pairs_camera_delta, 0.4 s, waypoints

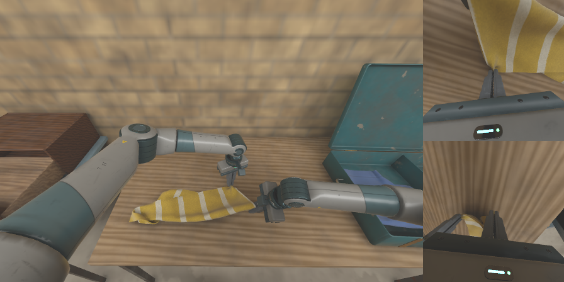R 170 288 674, -28 54 79, 0 83 -56, 3. L 92 207 793, 0 74 68, -92 26 -29, 4. Base. Head 0 42. Camera 725, 0 -74 -67

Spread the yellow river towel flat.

R: position x=-1 y=-41 z=-19 rotation rx=-2.5 ry=+2.3 rz=-1.7 grip=-3 | L: position x=-30 y=-35 z=-24 rotation rx=-0.5 ry=-6.7 rz=-6.1 grip=-3 | base forward=+0 left=+0 turn_left=+0.0 | head pan=+0.1 tilt=+0.1
